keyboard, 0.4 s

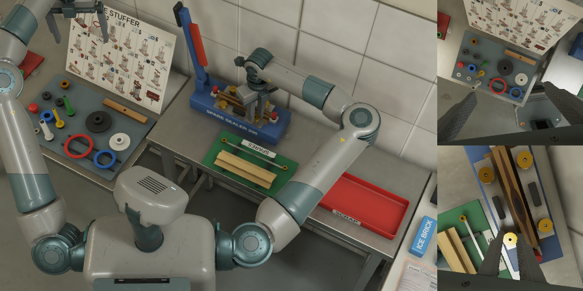R 94 1538 1084, 0 100 0, 85 0 53, 24. L -416 1255 1168, 0 100 0, 100 0 0, 128. Base. Camera 2447, -1 85 53, 100 2 0

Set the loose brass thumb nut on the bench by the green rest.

R> r4 x8
